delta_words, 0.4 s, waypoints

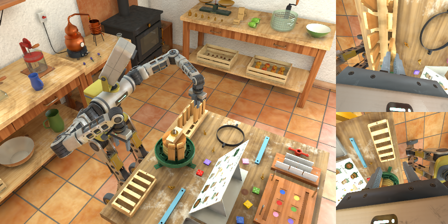R -257 1006 880, 0 100 0, -86 0 50, 58. L 158 1154 1348, 0 100 0, 75 0 -66, 10. Base. Camera 1358, -2 67 75, 100 3 0

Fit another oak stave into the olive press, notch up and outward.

R right 0 L left 10 up 27 near 92 cw 47 close 10 B500500500
